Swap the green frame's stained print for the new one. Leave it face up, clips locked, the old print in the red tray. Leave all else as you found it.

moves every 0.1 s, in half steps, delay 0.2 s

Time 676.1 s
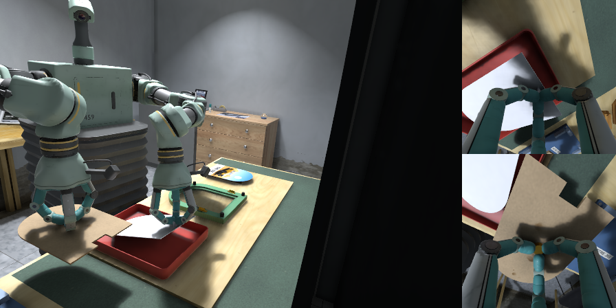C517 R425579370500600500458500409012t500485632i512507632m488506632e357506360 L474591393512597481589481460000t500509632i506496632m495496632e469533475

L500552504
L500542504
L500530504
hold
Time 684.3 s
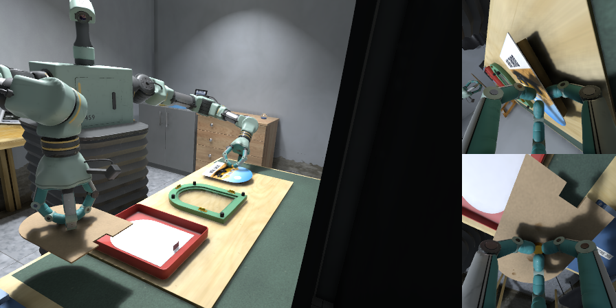C517 R426579370500600500458500409012t500485632i512507632m488506632e357506360 L510600528469567432528574561013t500518633i510494633m488493633e469546604

L500494504493500503500t500501500i495503500m505503500
L500496504493500503500i496503499m505503500
L500496504493500503500t500496498i497503497m503501498
L500496504493500503500t500491495i492505492m507503493
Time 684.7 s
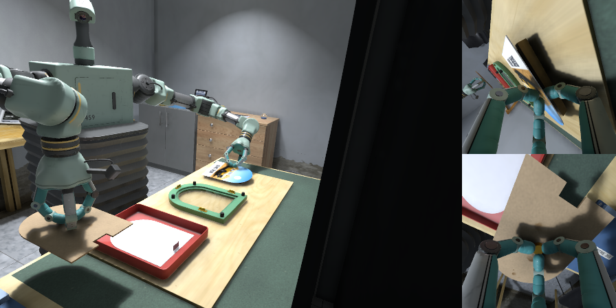C517 R426579370500600500458500409012t500485632i512507632m488506632e357506360 L510600528468564430526577558005t500517634i506496634m492496634e469547603

L500494504493500503500t500488493i488507488m511506489
L497492503493500503500t500488492i487508488m512507489
L496480500487500505500
L495466498482500508500
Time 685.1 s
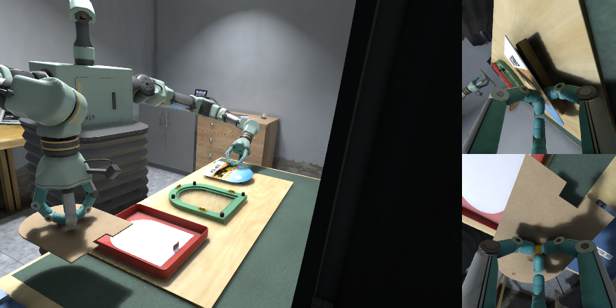C517 R426579370500600500458500409012t500485632i512507632m488506632e357506360 L511599529467560427525580555002t500514633i505497632m494497631e469547603

L493450494476500510500
L492438492473500514500t500490493
L492428491471500514500m512506491
Rt500510493i489491490m508493494 L493426490473500514500i487507490m513506491
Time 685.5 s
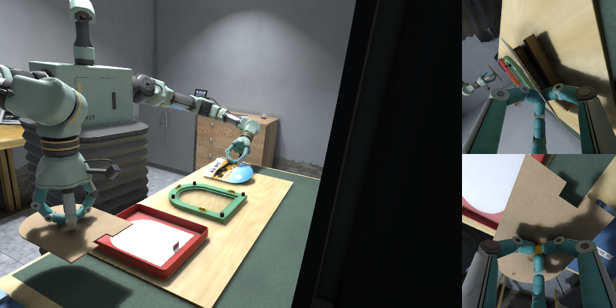C517 R426579370500600500458500409012t500485632i512507632m488506632e357506360 L510594528464551422521586547000t500512632i504498631m494498631e469547603

L493436490476500510500
L494450492482500508500
Lt500491494m513506490
L495482498
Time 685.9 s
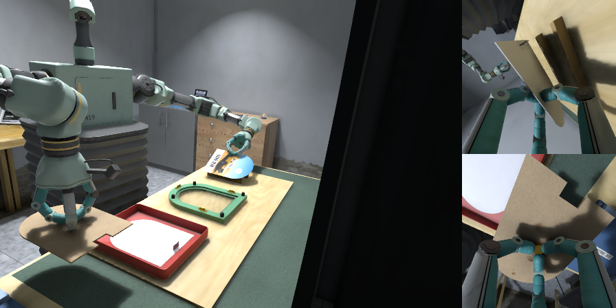C517 R426579370500600500458500409012t500485632i512507632m488506632e357506360 L509584526462538416515593535000t500511632i504498632m494498632e468547604

hold
hold
hold
hold
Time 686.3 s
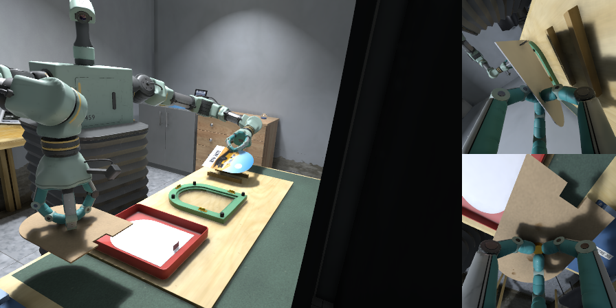C517 R426579370500600500458500409012t500485632i512507632m488506632e357506360 L509581526461534414514594531000t500511632i504498632m494498632e468547604

L498488501491506489500
L498476501480512474500
L501458502463520448500e500512496
L501446502449528426500
L502444504442530409500
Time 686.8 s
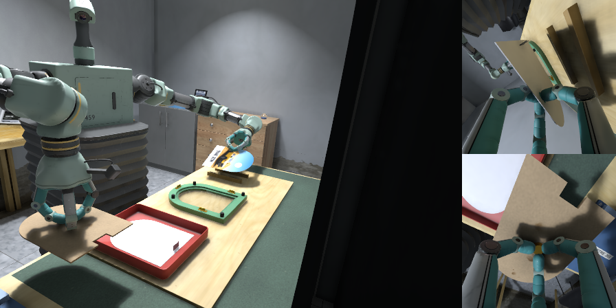C517 R426579370500600500458500409012t500485632i512507632m488506632e357506360 L509579526460532414521594525000t500511632i504498632m494498632e468547604

L500448504438532400500
L502456506439532396500
L502466506439530391500
L502474506440530389500
